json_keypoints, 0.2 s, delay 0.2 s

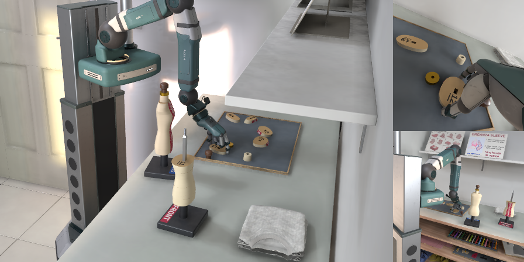R 509 144 23, 1 24 -97, 100 -6 0, 53, tips 15 0 125, 15 93 126, 6 44 75. Base. Camera 1542 -1178 861, -60 68 -42, 74 67 3
{"arm": {"points": [507.2, 114.9, 139.1, 472.5, 145.8, 22.6, 545.2, 141.7, 22.7], "thumb": [15.2, 0.3, 124.6], "index": [14.8, 92.7, 125.5], "middle": [6.4, 43.6, 74.5]}, "base": [0.0, 0.0, 0.000]}

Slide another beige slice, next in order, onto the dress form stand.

{"arm": {"points": [514.2, 116.4, 139.4, 486.2, 145.4, 22.7, 543.9, 142.6, 22.5], "thumb": [15.2, 4.1, 124.5], "index": [14.8, 88.5, 125.5], "middle": [6.4, 43.7, 70.4]}}
